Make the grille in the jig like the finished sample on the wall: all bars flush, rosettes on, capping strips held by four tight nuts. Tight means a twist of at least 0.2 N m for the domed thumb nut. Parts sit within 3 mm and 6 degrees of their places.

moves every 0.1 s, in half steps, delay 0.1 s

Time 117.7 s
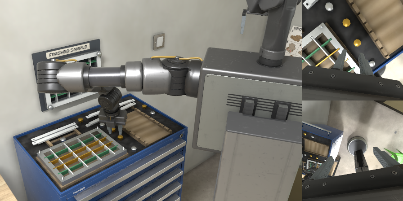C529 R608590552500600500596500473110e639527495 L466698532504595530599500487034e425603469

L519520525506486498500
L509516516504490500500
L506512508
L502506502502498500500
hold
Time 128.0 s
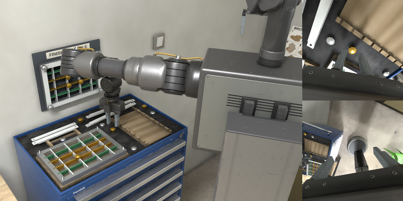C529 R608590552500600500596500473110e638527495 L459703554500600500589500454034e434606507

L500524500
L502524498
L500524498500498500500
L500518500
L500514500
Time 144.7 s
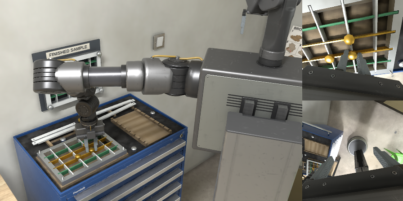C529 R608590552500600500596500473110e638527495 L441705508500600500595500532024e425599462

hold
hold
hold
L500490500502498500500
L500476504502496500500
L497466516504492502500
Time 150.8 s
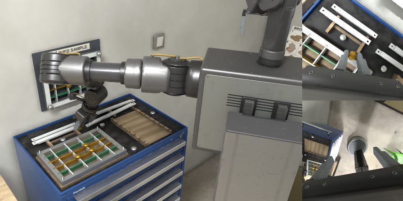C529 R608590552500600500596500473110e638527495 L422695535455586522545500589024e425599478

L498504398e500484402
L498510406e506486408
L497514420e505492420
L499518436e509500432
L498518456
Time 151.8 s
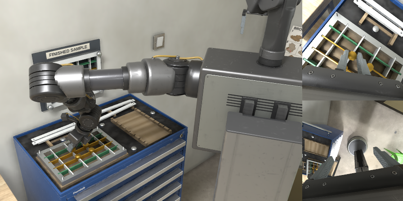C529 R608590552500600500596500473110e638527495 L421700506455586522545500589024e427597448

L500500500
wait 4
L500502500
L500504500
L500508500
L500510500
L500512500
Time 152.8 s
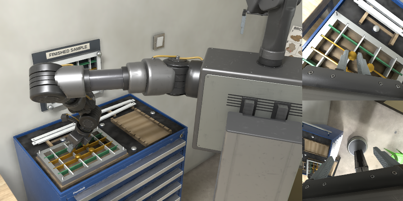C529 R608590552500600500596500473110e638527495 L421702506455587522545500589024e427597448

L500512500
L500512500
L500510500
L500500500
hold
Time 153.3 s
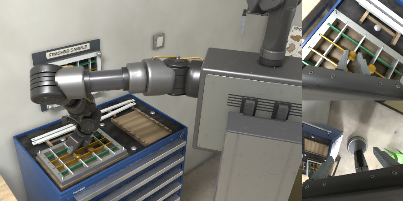C529 R608590552500600500596500473110e638527495 L421704506455586523545500589024e427599449

L500500500
L500500500
hold
hold
L502500500500500500510
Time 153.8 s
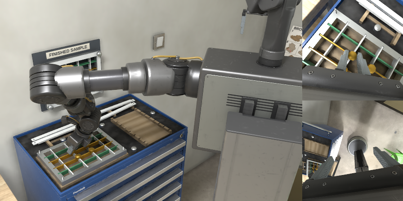C529 R608590552500600500596500473110e638527495 L421704506455587522545500589024e427599449

hold
L500500500
hold
L500498498
L506490496500498500500
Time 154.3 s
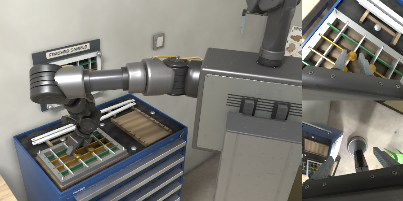C529 R608590552500600500596500473110e638527495 L421704506455587522545500589034e427599449

L514478497500496498500
L524468505498494496500
L529462515498490496500
L537462534496484494500
L542464548496478490500
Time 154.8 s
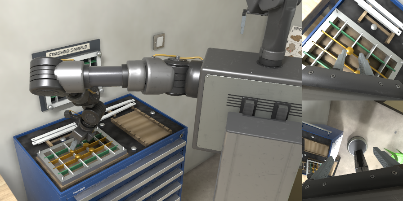C529 R608590552500600500596500473110e638527495 L425698507456588520541500591034e426595453

L545472568495472488500
L543482584495468488500
L542494596495468488500
L540498600497468488500
L540500600497468486500
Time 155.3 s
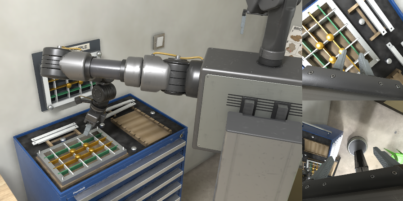C529 R608590552500600500596500473110e638527495 L435692524462592508520500598034e426596481

L540500600499468486500
L542502602501468486500
L542502602501468486500
L540500602501470486500e538512590
L540500602503470486500e543504584
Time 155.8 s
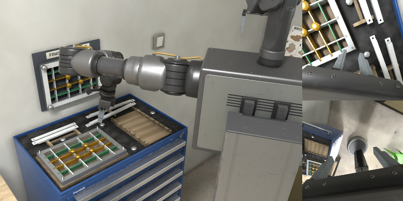C529 R608590552500600500596500473110e638527495 L446693551474597497489500599034e433603506

L540500604504470488500e548498586
L542502602504468488500e553492582
L540500602505470486500e557480580
L540500604507470486500e563476579
Re500500500 L534502603506470488500e569484577
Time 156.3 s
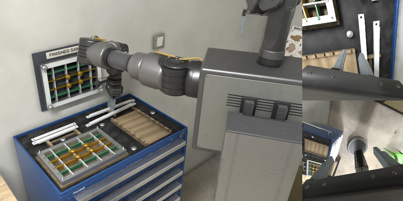C529 R608590552500600500596500473110e638527495 L455693577487599494464501593034e445602527

L530508603506470488500e575498573
L520516595506472490500
L510522587508474490500
L499530568506478492500
L492530552506482494500
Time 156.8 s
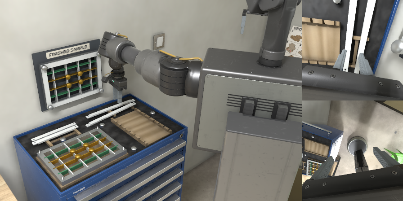C529 R608590552500600500596500473110e638527495 L461696601498600498442500582034e463603544

L489528536504488496500
L489522522
L494512510502498500500
hold
L498500500
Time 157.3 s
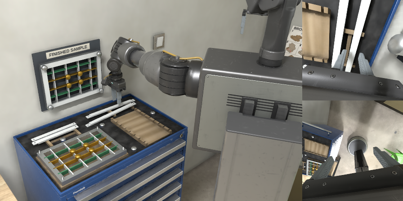C529 R608590552500600500596500473110e638527495 L459701608500600500436500577034e475611551

hold
hold
L500500500
hold
hold
hold
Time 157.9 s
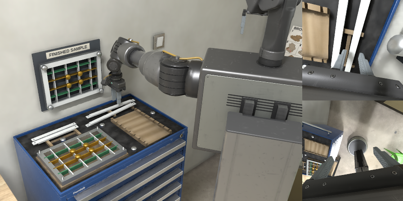C529 R608590552500600500596500473110e638527495 L459702608500600500436500577034e475611551

L500506500
L500512500
L500520500
L500522500
L500526500
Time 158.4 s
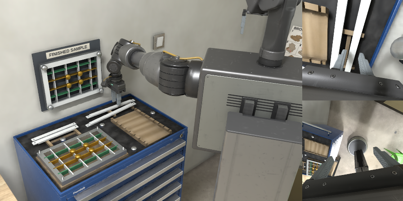C529 R608590552500600500596500473110e638527495 L458704608500600500436500577034e476612552

L500526500
L500520500
L502512500
L500506500
hold
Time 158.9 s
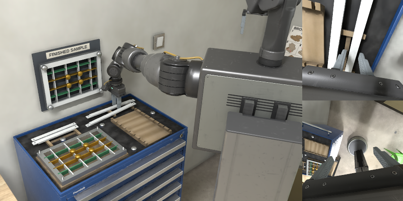C529 R608590552500600500596500473110e638527495 L458709608500600500436500577034e480617552

hold
hold
L500500498500500500466
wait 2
L500498500
hold
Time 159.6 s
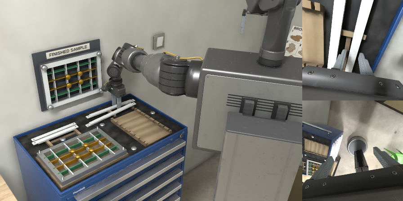C529 R608590552500600500596500473110e638527495 L458710608500600500436500577034e480617552

hold
hold
hold
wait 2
L504496494
L510486488
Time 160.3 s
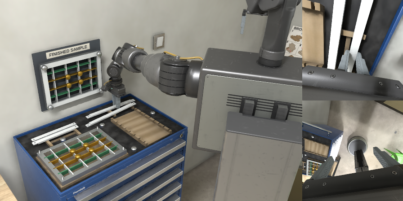C529 R608590552500600500596500473110e638527495 L458709608500600500436500577020e480617552

L515472475500498500500
L518460461
L512452442
L503450428
L488456415
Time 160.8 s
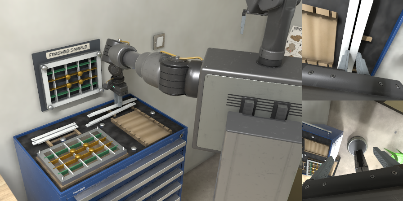C529 R608590552500600500596500473110e638528495 L461703601500600501436499576020e464609544

L472468407
L456482402
L444492402
L434498401
L434500403498498500500
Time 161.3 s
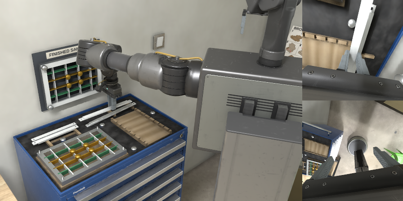C529 R608590552500600500596500473110e638528495 L454696579500600501436499577020e443604523

L434500403
L434498403
L434498403
L436500405
L438504407500498500500e474494411
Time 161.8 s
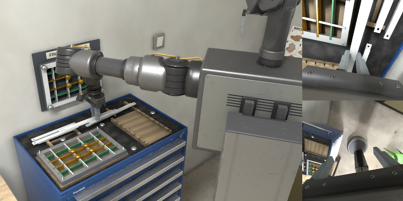C529 R608590552500600500596500473110e638528495 L437696555500600500435500576020e430602500

L442506413e482498415
L451510426e485500431
L460512440e492500446
L470512455
L481510471
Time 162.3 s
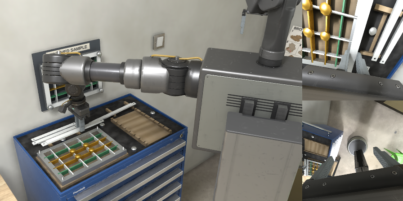C529 R608590552500600500596500473110e638527495 L425698536500600500434500575020e426601481

L489508484
hold
hold
hold
hold
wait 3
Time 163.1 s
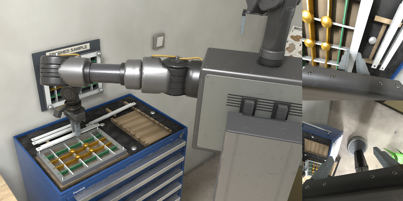C529 R608590552500600500596500473110e638527495 L421700531500600500434500575020e425601478

L500500500
L500504500
L500506500
L500508500
L500510498
L500512498
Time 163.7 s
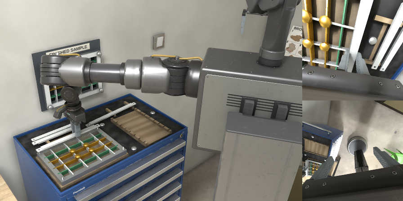C529 R608590552500600500596500473110e638527495 L421702531500600500434500575020e425601478

L500512498500500500500
L500510498
L500510500
L500510500
L502512500
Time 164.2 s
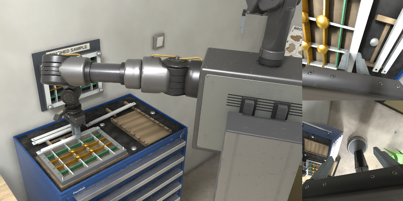C529 R608590552500600500596500473110e638527495 L421705531500600500434500575020e426601480

L502512500
L500498500
L500498500
hold
hold
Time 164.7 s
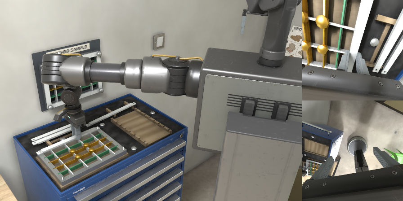C529 R608590552500600500596500473110e639527495 L421705531500600500434500575020e426601480

hold
hold
L502500500500500500514
hold
hold
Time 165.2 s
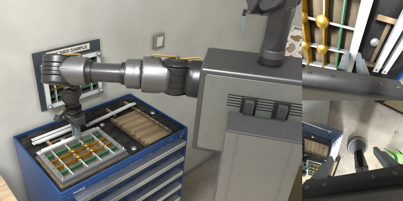C529 R608590552500600500596500473110e638527495 L421705531500600500434500575026e426601480

hold
L502498500
L504488504
L507478512
L515470527502502498500
L524470541
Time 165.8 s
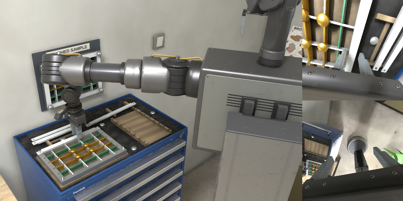C529 R608590552500600500596500473110e638527495 L422703532500600500434500575034e426601480

L536470560502502498500
L545472574502500498500
L552480586502500498500
L556490594502502498500
L558498599504502496500
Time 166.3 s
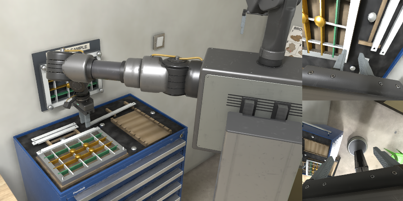C529 R608590552500600500596500473110e638527495 L430696547502600502435500576034e428601490

L558500599504502496500
L556500598504502496500
L556502596
L554508590504500498500e545502580
L551514580504500498500
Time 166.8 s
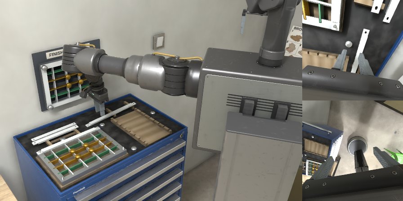C529 R608590552500600500596500473110e638527495 L444696571505600505436499577034e436603512

L539514568
L530518551502502498500
L519516533
L511516518
L506508508
